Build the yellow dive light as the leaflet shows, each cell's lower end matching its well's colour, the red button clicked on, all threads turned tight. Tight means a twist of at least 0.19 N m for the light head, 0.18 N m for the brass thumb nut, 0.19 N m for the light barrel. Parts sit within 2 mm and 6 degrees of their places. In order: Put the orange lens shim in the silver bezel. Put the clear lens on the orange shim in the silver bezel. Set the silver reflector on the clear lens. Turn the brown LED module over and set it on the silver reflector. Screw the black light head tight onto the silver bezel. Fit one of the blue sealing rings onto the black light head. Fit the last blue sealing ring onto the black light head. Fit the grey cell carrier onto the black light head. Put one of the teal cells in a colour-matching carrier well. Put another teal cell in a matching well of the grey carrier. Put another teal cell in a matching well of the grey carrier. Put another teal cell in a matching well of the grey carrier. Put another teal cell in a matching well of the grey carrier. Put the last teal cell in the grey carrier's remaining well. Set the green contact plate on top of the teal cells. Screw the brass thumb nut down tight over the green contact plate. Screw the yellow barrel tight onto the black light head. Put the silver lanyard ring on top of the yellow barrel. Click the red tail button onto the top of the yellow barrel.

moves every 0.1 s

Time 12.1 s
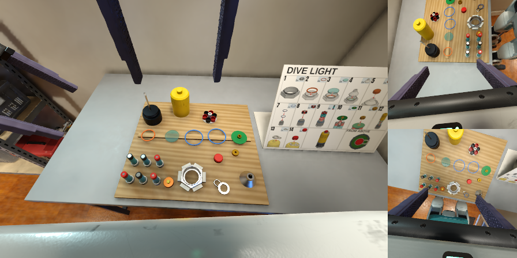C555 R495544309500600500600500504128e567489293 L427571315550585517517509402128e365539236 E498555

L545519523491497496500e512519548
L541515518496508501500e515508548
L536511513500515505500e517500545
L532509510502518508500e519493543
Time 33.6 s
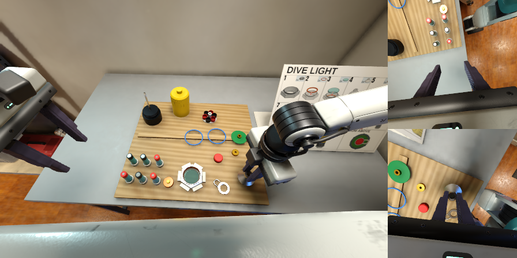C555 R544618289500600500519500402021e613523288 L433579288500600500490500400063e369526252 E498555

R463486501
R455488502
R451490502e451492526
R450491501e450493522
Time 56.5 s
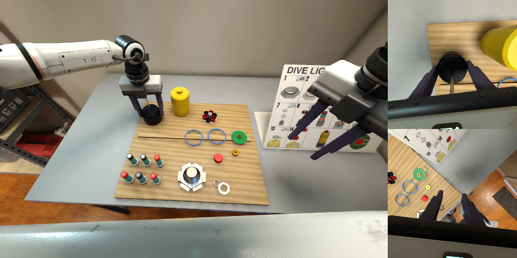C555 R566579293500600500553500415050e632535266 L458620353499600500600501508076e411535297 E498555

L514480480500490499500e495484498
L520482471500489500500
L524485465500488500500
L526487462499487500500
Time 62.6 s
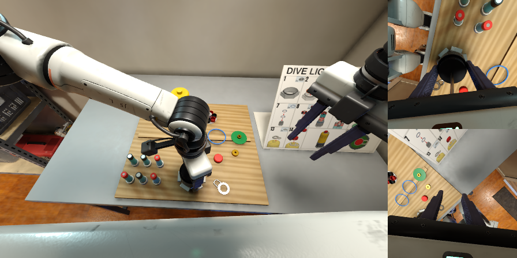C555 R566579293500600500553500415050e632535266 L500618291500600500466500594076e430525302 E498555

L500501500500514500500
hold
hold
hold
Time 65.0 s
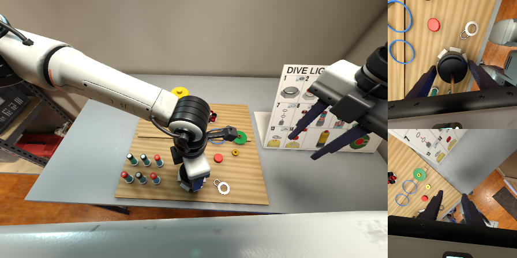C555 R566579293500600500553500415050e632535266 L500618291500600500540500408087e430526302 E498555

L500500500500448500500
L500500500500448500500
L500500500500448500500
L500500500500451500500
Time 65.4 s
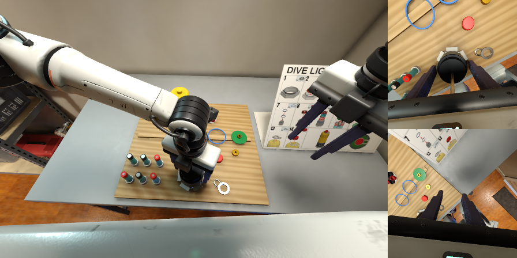C555 R566579293500600500553500415050e632535266 L500618291500600500594500466087e430526302 E498555

L500500500500461500500e500499500
L500500500500473500500
L500500500500486500500
hold
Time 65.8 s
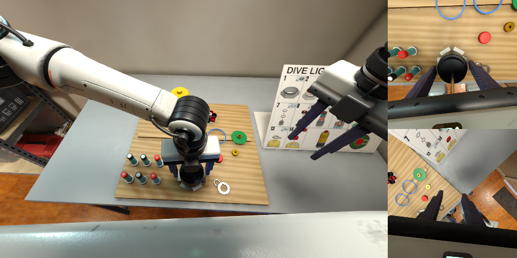C555 R566579293500600500553500415050e632535266 L500618291500600500600500509087e429526302 E498555

hold
L500500500500501500478
hold
hold
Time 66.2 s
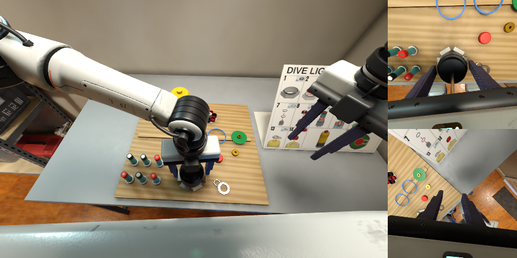C555 R566579293500600500553500415050e632535266 L500618291500600500600500508087e429526302 E498555

hold
hold
hold
hold
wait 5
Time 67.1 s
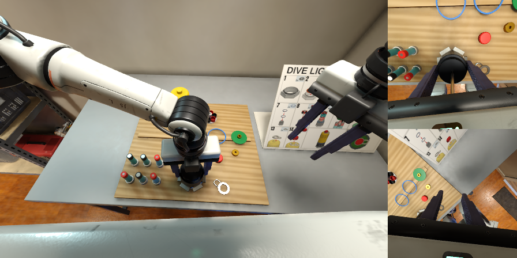C555 R566579293500600500553500415050e632535266 L500618291500600500600500508076e429526302 E498555

L500500500501522500500
L500500500501544500500
L500500500500551500500
L500500500500552500500e500498500
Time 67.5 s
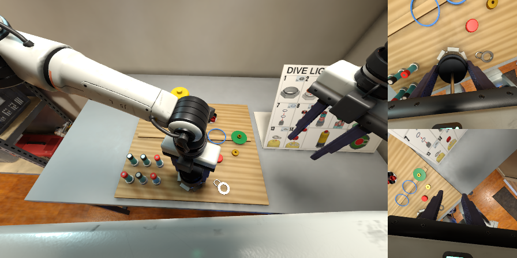C555 R566579293500600500553500415050e632535266 L500618291500600500590500457076e429527302 E498555

L500500500500552500500
L500500500500551500500
L500500500500551500500
L500500500500552500500e500498500
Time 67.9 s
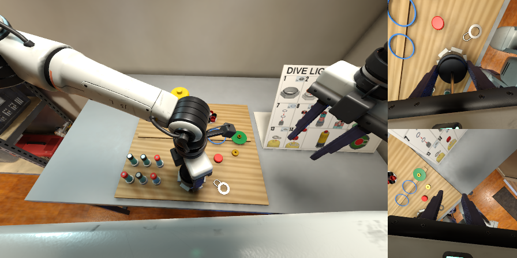C555 R566579293500600500553500415050e632535266 L500618291500600500532500405076e430527302 E498555

L500500500500552500500
L500500500500552500500
L500500500500552500500
L500500500500552500500e499498500
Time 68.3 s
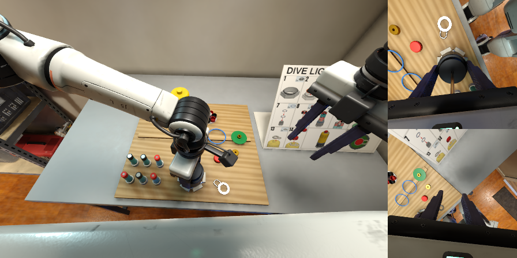C555 R566579293500600500553500415050e632535266 L500618291500600500454500411076e430526302 E498555

L500500500500552500500
L500500500500551500500
L500500501500551500500
L500500500500552500500e500497500
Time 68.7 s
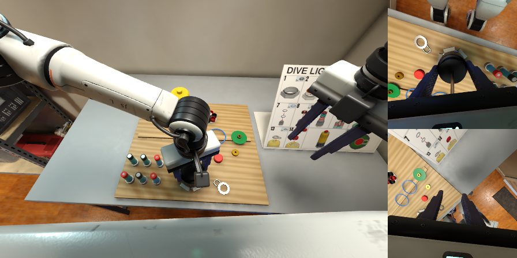C555 R566579293500600500553500415050e632535266 L500618291500600500404500471076e430526302 E498555

L500500500500552500500
L500500500500552500500
L500500500500552500500
L500500500500552500500
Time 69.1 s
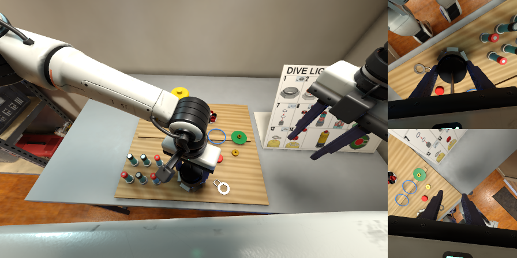C555 R566579293500600500553500415050e632535266 L500618291500600500413500549076e430526302 E498555

L500500500500551500500
L500500500500549500500e499498500
L500500500500539500500
L500500500500527500510
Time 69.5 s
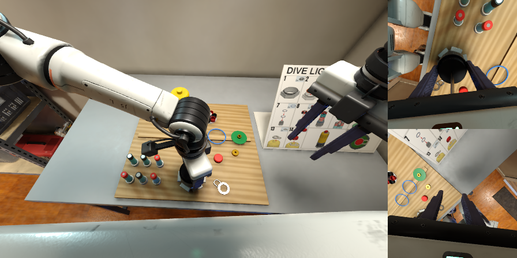C555 R566579293500600500553500415050e632535266 L500618291500600500466500594076e430525302 E498555

L500500500500514500500
hold
hold
hold
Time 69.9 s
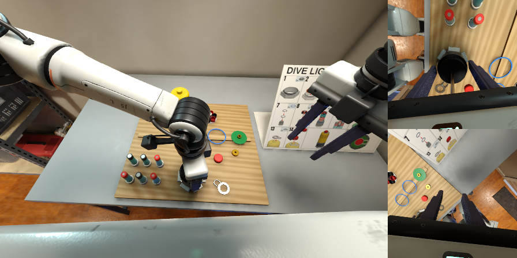C555 R566579293500600500553500415050e632535266 L500618291500600500478500598086e430526302 E498555

hold
L500500500500497500500
L500500500500478500500
L500500500500458500500e499499500
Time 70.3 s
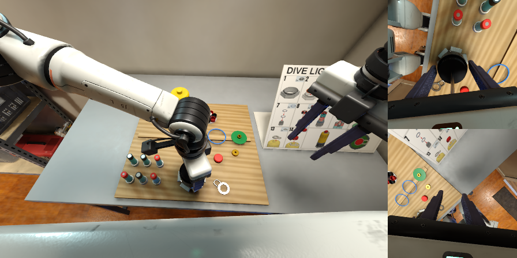C555 R566579293500600500553500415050e632535266 L500618291500600500455500590086e430526302 E498555

L500500500500450500500
L500500500500448500500
L500500500500448500500e499499500
L500500500500448499500
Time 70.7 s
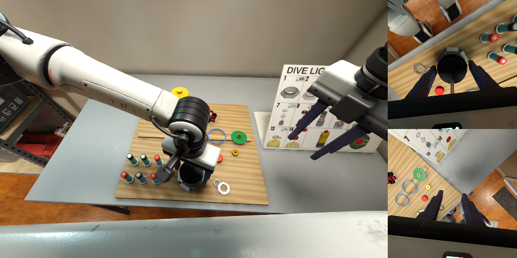C555 R566579293500600500553500415050e632535266 L500618291500600500405500531086e430525302 E498555

L500500500500448500500
L500500500500448500500
L501500500500449500500e501498500
L500500500500449499500
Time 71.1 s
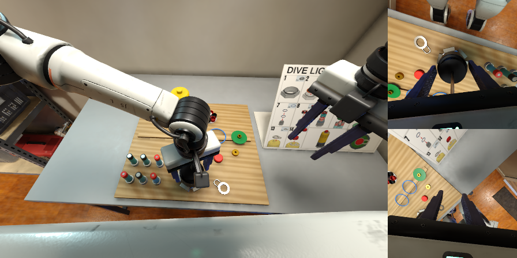C555 R566579293500600500553500415050e632535266 L500618291500600500412500453086e430525302 E498555

L500500500500448499500
L500500500500448500500
L500500500499448500500
L500500500500448500500e501499500
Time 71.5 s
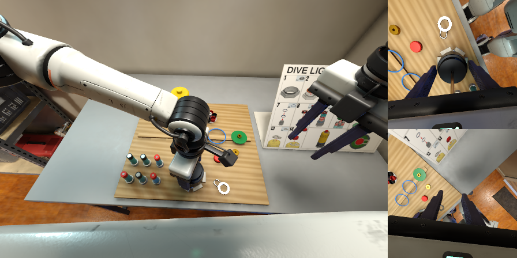C555 R566578293500600500553500415050e632535266 L500618291500600500472500404086e430526302 E498555

L500500500500448500500
L500500500500449500500
L500500500500449500500
L500500500500448500500e500499500
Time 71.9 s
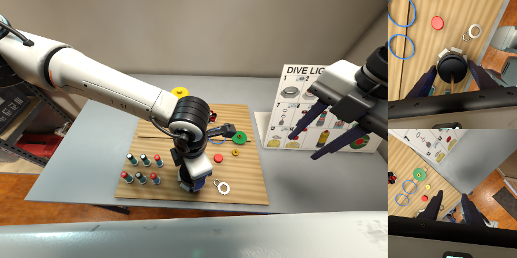C555 R566579293500600500553500415050e632535266 L500618291500600500549500413086e430526302 E498555

L500500500500448500500
L500500500500448500500
L500500500500448500500
L500500500500451500500
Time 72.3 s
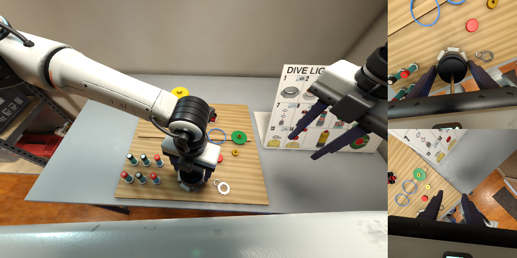C555 R566579293500600500553500415050e632535266 L500618291500600500597500475086e430527302 E498555

L500500500500461500500
L500500500500473500500e500498500
L500500500500486500500
hold
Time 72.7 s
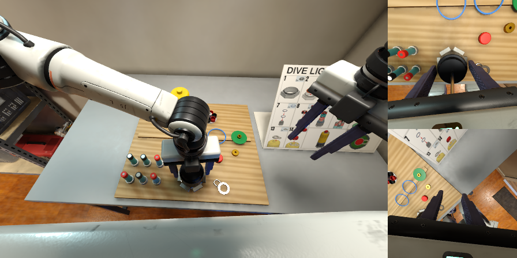C555 R566579293500600500553500415050e632535266 L500618291500600500600500509086e429527302 E498555

hold
L500500500500501500478
hold
hold
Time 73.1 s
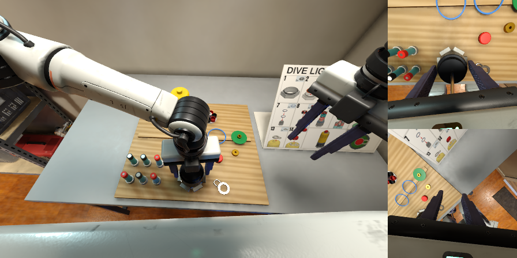C555 R566579293500600500553500415050e632535266 L500618291500600500600500509075e430527302 E498555

hold
hold
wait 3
L500500500500522500500
L500500500500544500500
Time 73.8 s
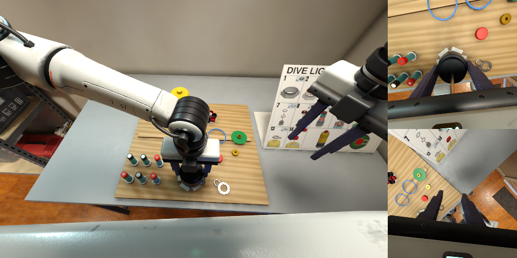C555 R566579293500600500553500415050e632535266 L500618291500600500599500485075e430527302 E498555

L500500500500551500500
L500500500500552500500e500498500
L500500500500552500500
L500500500500552500500
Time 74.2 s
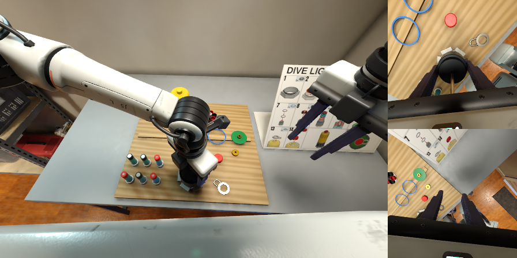C555 R566579293500600500553500415050e632535266 L500618291500600500558500419075e430526302 E498555

L500500500500552500500
L500500500500551500500e500498500
L500500500500551500500
L500500500500552500500
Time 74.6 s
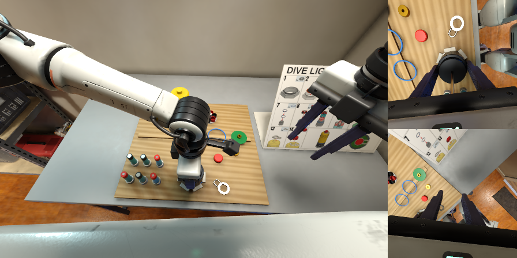C555 R566579293500600500553500415050e632535266 L500618291500600500482500402075e430526302 E498555

L500500500500552500500e500498500
L500500500500552499500
L500500500500552499500
L500500501500552500500
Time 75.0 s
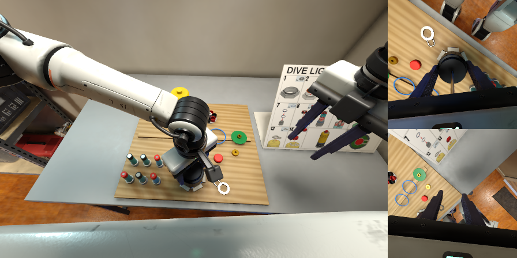C555 R566579293500600500553500415050e632535266 L500618291500600500417500444075e430526302 E498555

L500501501500552500500e501497500
L500501500500551499500
L500501500500551500500
L500501501500552500500
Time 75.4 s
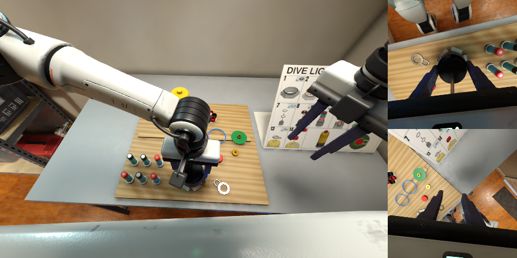C555 R566579293500600500553500415050e632535266 L500618291500600500402500521075e430525302 E498555

L500500501500552499500
L500501500500552499500
L500501500500552500500e501498500
L500501500500550500500
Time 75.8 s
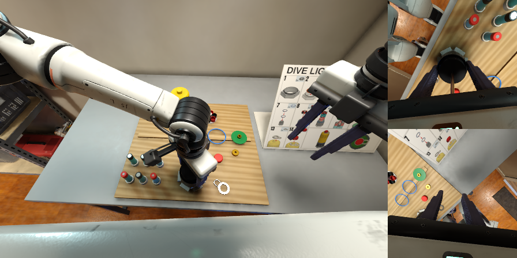C555 R566579293500600500553500415050e632535266 L500618291499600500447500585075e430525302 E498555

L500500500500539499500
L500500500500526499511
L500500500500513500500
L500500500500504500500
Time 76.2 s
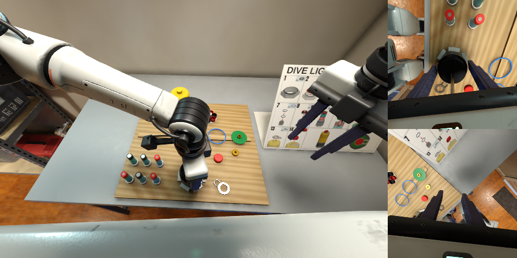C555 R566579293500600500553500415050e632535266 L500618291500600500478500597086e430525302 E498555

hold
L500500500500496500500
L500500500500478500500
L500500500500458500500
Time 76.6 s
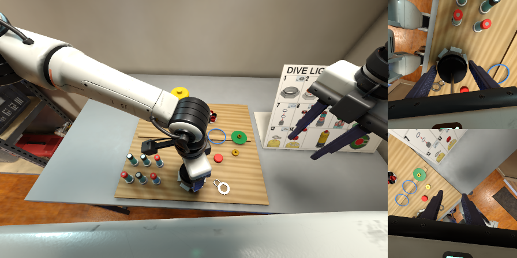C555 R566579293500600500553500415050e632535266 L500618291500600500456500590086e430525302 E498555

L500500500500449500500e500499500
L500500500500448499500
L501500500500449499500
L500500500499449500500e500499500
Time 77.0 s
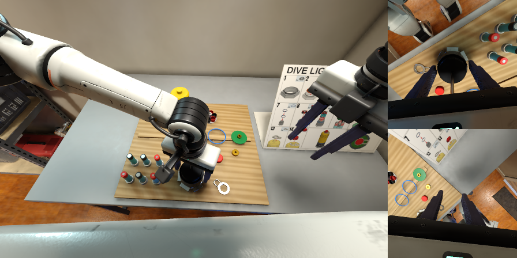C555 R566579293500600500553500415050e632535266 L500618291500600500405500531086e430526302 E498555

L500500500499448500500
L500500500500448500500
L500500500500448500500
L500500500500448500500
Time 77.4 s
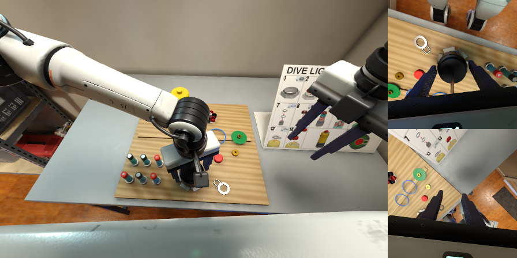C555 R566579293500600500553500415050e632535266 L500618291500600500412500453086e430526302 E498555

L500500500500448500500e500499500
L500500500500448500500
L500500500500449500500
L500500500500449500500
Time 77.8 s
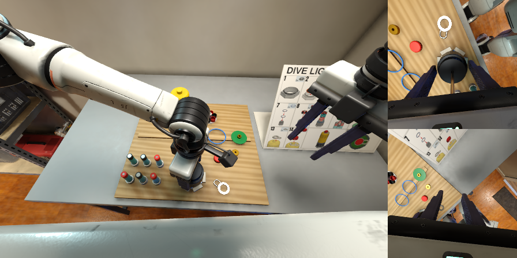C555 R566579293500600500553500415050e632535266 L500618291500600500463500407086e430526302 E498555

L500500500500448500500
L500500500500448500500e499500500
L500500500500448500500
L500500500500448500500
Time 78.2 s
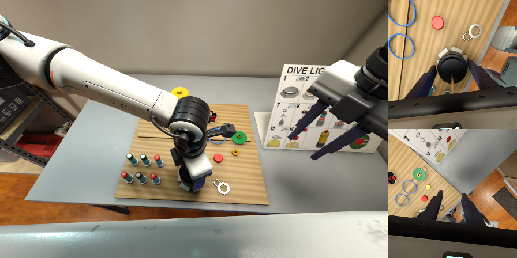C555 R566579293500600500553500415050e632535266 L500618291500600500550500413086e430527302 E498555

L500500500500448500500e500499500
L500500500500449500500
L500500500501449500500
L500501500500450500500
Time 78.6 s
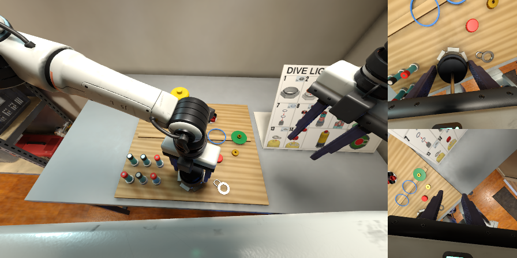C555 R566579293500600500553500415050e632535266 L500618291500600500597500475086e430527302 E498555

L500500500500461500500
L500500500500474500500
L500500500500486500500
L500500500
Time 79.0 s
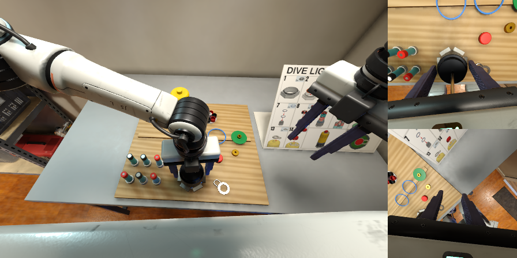C555 R566579293500600500553500415050e632535266 L500618291500600500600500509086e429528302 E498555

hold
L500500500500501500478
hold
hold
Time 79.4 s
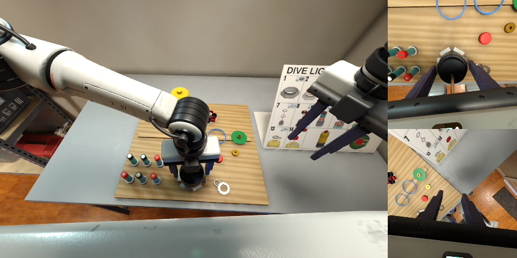C555 R566579293500600500553500415050e632535266 L500618291500600500600500509086e429528302 E498555

hold
hold
hold
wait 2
L500500500500521500500e501496500
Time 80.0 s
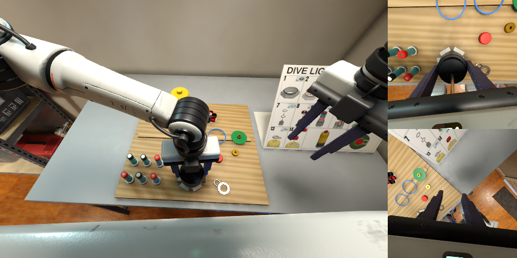C555 R566579293500600500553500415050e632535266 L500618291500600500600500504076e429528302 E498555

L500500500500542500500
L500500500500548500500
L500500500500548500500
L500500500500549500500
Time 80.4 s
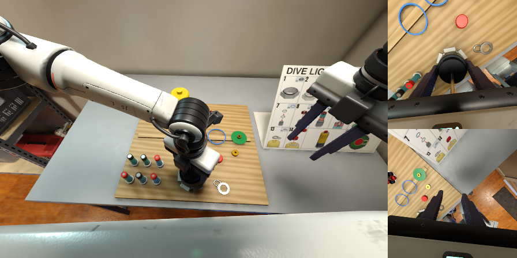C555 R566579293500600500553500415050e632535266 L500619291500600500576500436076e430527302 E498555

L500500500500549500500
L500500500500549500500e500497500
L500500500500549500500
L499500500500549500500
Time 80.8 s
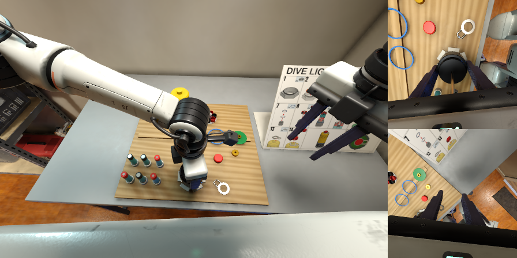C555 R566579293500600500553500415050e632535266 L500619291500600500511500401076e430527303 E498555

L499500500500549500500
L499500500500549500500
L500500500500549500500e499497500
L500500501500548500500
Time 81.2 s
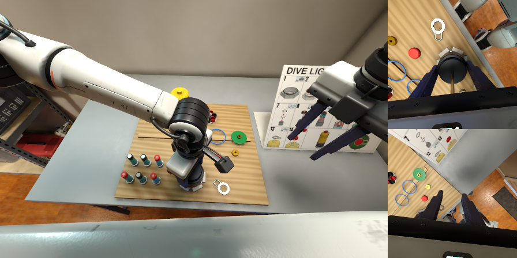C555 R566579293500600500553500415050e632535266 L500619291500600500440500420076e430526302 E498555

L500500501500548500500
L500500501500549499500
L500500501500549499500
L500500501500549500500e500498500
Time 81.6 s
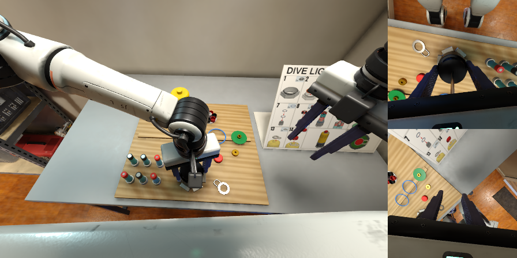C555 R566579293500600500553500415050e632535266 L500619291500600499402500483076e430526302 E498555

L500500500501549500500
L500500500501549500500
L500500501500549500500
L500500501500549500500e499499500
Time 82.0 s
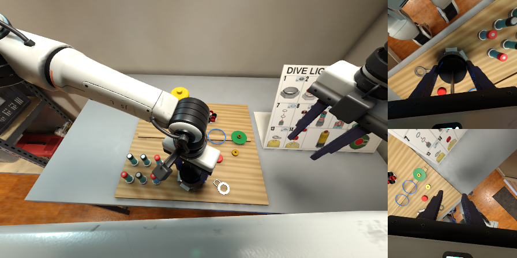C555 R566579293500600500553500415050e632535266 L500619291500600500417500555076e430526302 E498555

L501500500500547500500
L501500500500537500500
L501500500500526500500
L501500500500515500500
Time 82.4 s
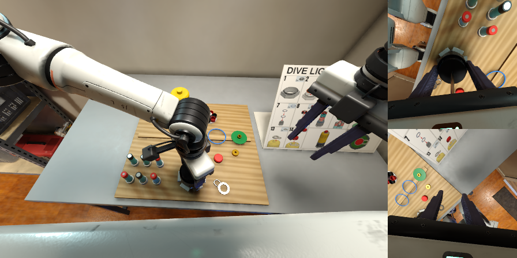C555 R566579293500600500553500415050e632535266 L500619291500600500453500588076e430526302 E498555

hold
hold
L501500500500504500500
L501500500500506500500
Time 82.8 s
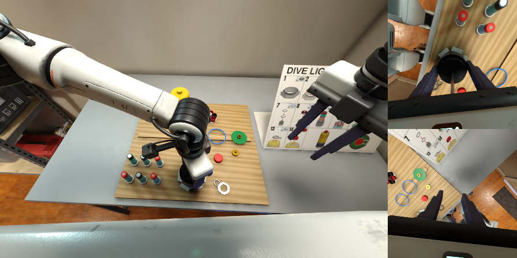C555 R566579293500600500553500415050e632535266 L500619291500600500456500590076e430526302 E498555

L501500500500505500500
hold
hold
L500500500500503499510
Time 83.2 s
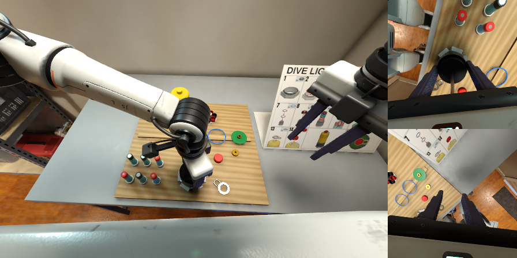C555 R566579293500600500553500415050e632535266 L500619291500600500457500590076e430526302 E498555

hold
hold
hold
hold
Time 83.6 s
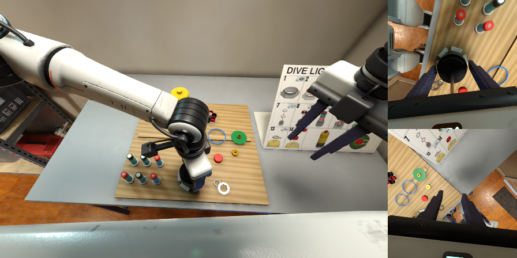C555 R566579293500600500553500415050e632535266 L500619291500600500459500591086e430526302 E498555

hold
R494505503500502500540 L500492500500498501500e502491499
R486510508500503500500 L499482500500494501500
R477514513500504500500 L495472500500490500500
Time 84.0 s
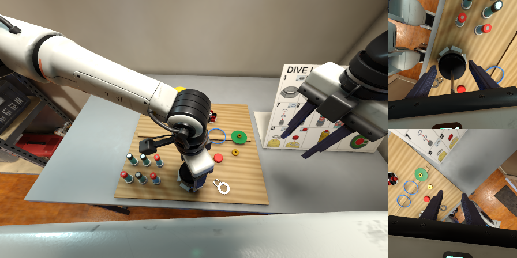C555 R562581296500600500551500414053e630536269 L499613291500600500454500589086e430522302 E498555

R470518517500505500500 L489468499500487500500
R465522519500506500500e476508533 L479469499499485500500
R463524521500506500500 L470472499499484500500
R461525522501507500500 L460477499500484500500
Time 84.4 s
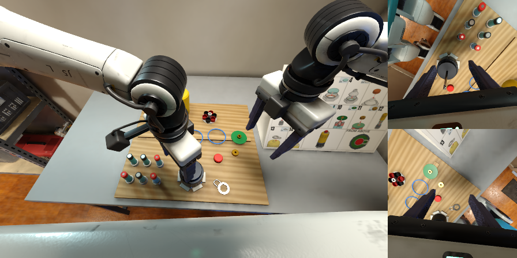C555 R546592305501600499543499410090e618540284 L489600291500600500434500575086e418515297 E498555

R461525522501507501500 L454481498500484500500
R461524522501507501500 L452482498499484500500e451491470
R461524522501507501500 L452482498499484501500
R462524522501506501500 L452483498500484501500
